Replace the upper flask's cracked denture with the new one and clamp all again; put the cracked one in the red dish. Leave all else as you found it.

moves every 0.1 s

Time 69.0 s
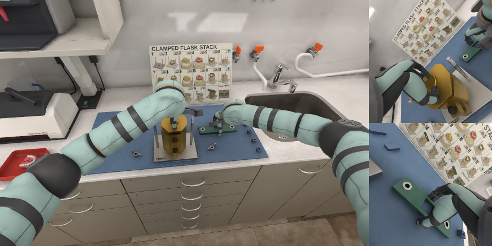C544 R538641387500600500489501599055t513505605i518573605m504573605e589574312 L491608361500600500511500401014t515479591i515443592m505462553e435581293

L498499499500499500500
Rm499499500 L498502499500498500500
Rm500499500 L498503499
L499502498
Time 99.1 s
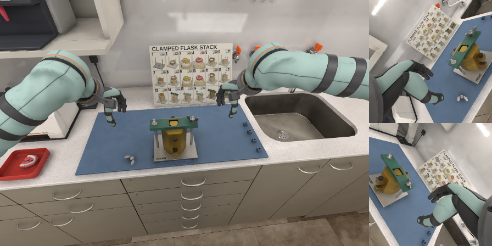C544 R532585354500600500464500593048t513509604i518569605m503569605e609541301 L452585345500600500485500401048t513491604i518431605m503430605e394572280

hold
hold
L500499499
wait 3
Lt500502501i499497501m500504499
Lt500508501i498490501m501517491
Lt500514500i496485499m501529476
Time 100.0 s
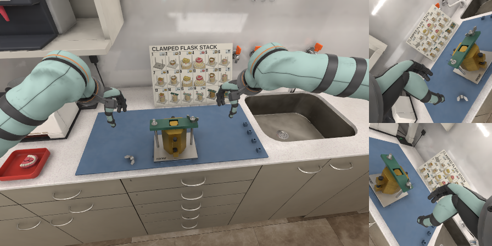C544 R532585354500600500464500593048t513509604i518569605m503569605e609541301 L452585345500600500485500401050t513494605i517427606m503436603e395572280

Lt500516499i496484498m502528464
Lt500513498m501517470
hold
Lm500502494
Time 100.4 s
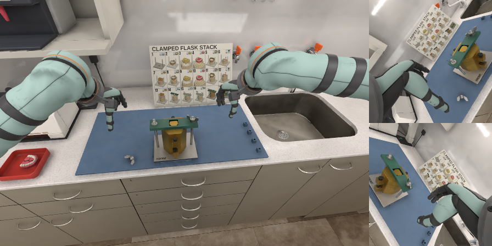C544 R532585354500600500464500593048t513509604i518569605m503569605e609541301 L452585345500600500485500401061t513510603i513411604m505463567e395572280

Lm500500495
L500499498t500498501i499503501
L499502498502497498500t500492501i499508501
L498506499503494496500t500488501i499511501
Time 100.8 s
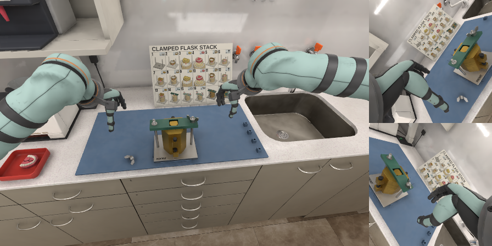C544 R532585354500600500464500593048t513509604i518569605m503569605e609541301 L452586345501600501487502401058t513509604i513414605m505463563e394573280

L497510499504492493500t500488501i500512501
L497513498506489490500i500512500
L496516498507487489500t500494499i500512500
L496517498507486489500t500497498i500504500
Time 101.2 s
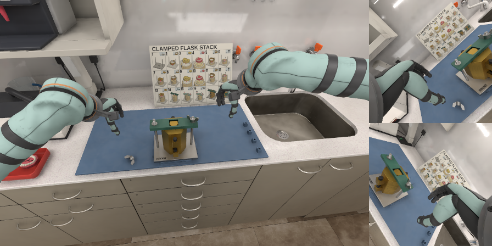C544 R532585354500600500464500593048t513509604i518569605m503569605e609541301 L451593345516598512507511401036t513496605i512431605m505463563e393582274

L497517498507486489500t500493499i500504500
L497517499507486489500t500499500i500504500
L497518499507487489500t500494500i501510499m500500498
L497518498507487489500t500497500i500501500m501500500
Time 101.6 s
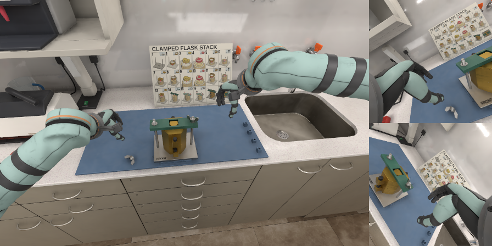C544 R532585354500600500464500593048t513509604i518569605m503569605e609541301 L450600345527593525527518405031t513492605i513435605m505463562e393593267

L497517498507486489500t500495500i500502500
L497517498507486489500t500498500i500496500m500500501
L497518498507486489500
L497518499508486489500
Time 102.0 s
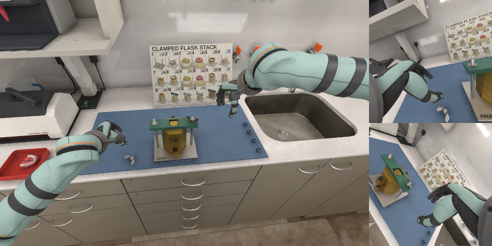C544 R532585354500600500464500593048t513509604i518569605m503569605e609541301 L449608346535584541550520416027t513488605i513435605m505463562e397605258

L498518499508486489500
L498518498507486489500
L498519498507486489500
L498521498507486489500
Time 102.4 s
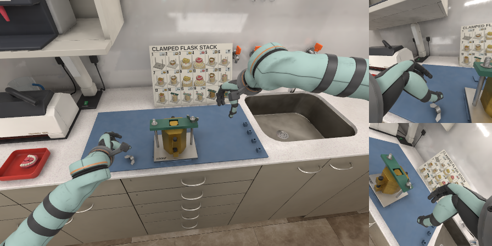C544 R532585354500600500464500593048t513509604i518569605m503569605e609541301 L448617346538572558570518431027t513488605i513434605m505463562e404615249

L498526498507487489500
L498530499506489491500e516515483
L499527499504493494500e510509489
L499521499502496497500e505504493
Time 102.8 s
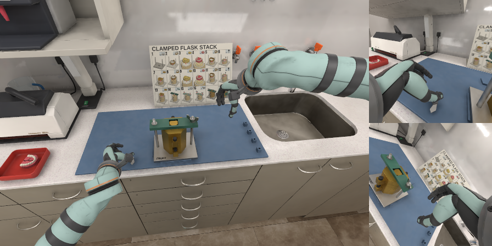C544 R532585354500600500464500593048t513509604i518569605m503569605e609541301 L448630346537561570582513445027t513488605i513434605m505463562e411621242

L499511499e503501497
hold
hold
hold
L500502498
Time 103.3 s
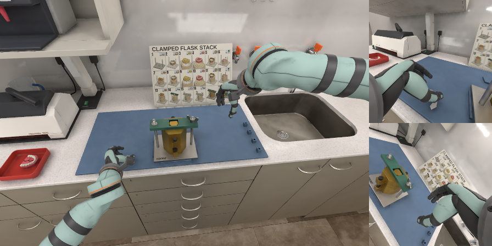C544 R532585354500600500464500593048t513509604i518569605m503569605e609541301 L448632347537561570583513445027t513488605i513434605m505463562e412622241

L500506497500499500500
L500508497
L500510498500499500500
L500510498500498500500
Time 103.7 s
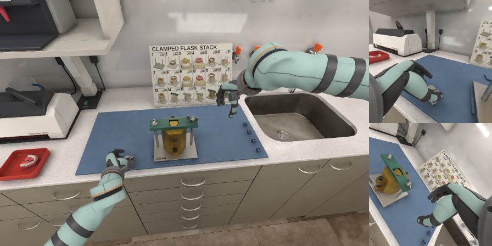C544 R532585354500600500464500593048t513509604i518569605m503569605e609541301 L448636346536561571584513447027t513488605i513434605m505463562e413623240

L500509498
L500506499
L499503499
L499501499
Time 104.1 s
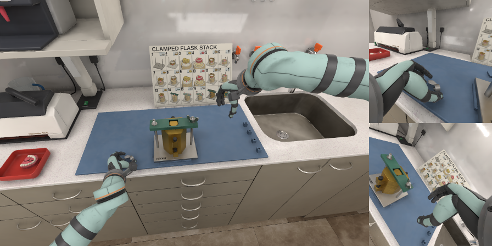C544 R532585354500600500464500593048t513509604i518569605m503569605e609541301 L448640346535561571584513448027t513488605i513434605m505463562e414623239

hold
hold
L500499500499500498500
L499500501497501497500
